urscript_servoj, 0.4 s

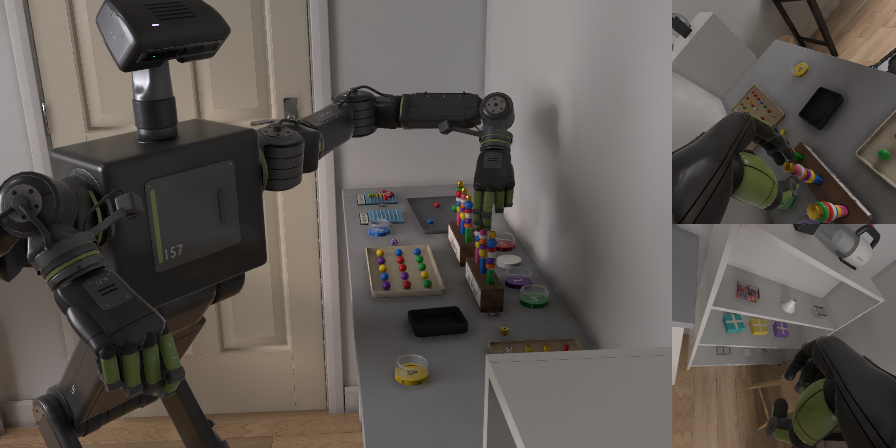R joints 80 80 -55 132 81 -82 43, 389 -284 239, 0 1 -100, 99 16 1, 13, tips 17 27 106, 18 67 107, 7 44 74, -10 40 66, -21 39 60. L joints 80 110 -80 84 130 -88 -86, 246 575 160, 0 1 -100, -50 87 1, 20, tips 15 -30 124, 24 -64 126, 6 -65 126, -10 -39 63, -21 -39 59. Torso joints 374. Base. Camera 1013 -620 660, -66 67 -34, 72 69 -4
servoj([1.3984, 1.3993, -0.9654, 2.3041, 1.4071, -1.4274, 0.7429]) # right
rq_move(221) # right
set_thumb([0.017, 0.027, 0.106]) # right
set_index([0.018, 0.067, 0.107]) # right
set_middle([0.007, 0.044, 0.074]) # right
set_ring([-0.010, 0.040, 0.066]) # right
set_little([-0.021, 0.039, 0.060]) # right
servoj([1.3984, 1.9172, -1.3980, 1.4581, 2.2640, -1.5436, -1.5080]) # left
rq_move(203) # left
set_thumb([0.015, -0.030, 0.124]) # left
set_index([0.024, -0.064, 0.126]) # left
set_middle([0.006, -0.065, 0.126]) # left
set_ring([-0.010, -0.039, 0.063]) # left
set_little([-0.021, -0.039, 0.059]) # left
set_torso([0.374])
set_base([0.000, 0.000, 0.0000])

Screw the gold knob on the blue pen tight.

servoj([1.3981, 1.3997, -0.9656, 2.3040, 1.4067, -1.4265, 0.7427]) # right
rq_move(220) # right
set_ring([-0.010, 0.041, 0.065]) # right
servoj([1.3445, 2.1231, -1.4033, 1.7224, 2.1942, -1.1224, -0.9750]) # left
rq_move(204) # left
set_index([0.023, -0.065, 0.125]) # left
set_ring([-0.010, -0.040, 0.066]) # left
set_base([0.000, 0.000, -0.0001])
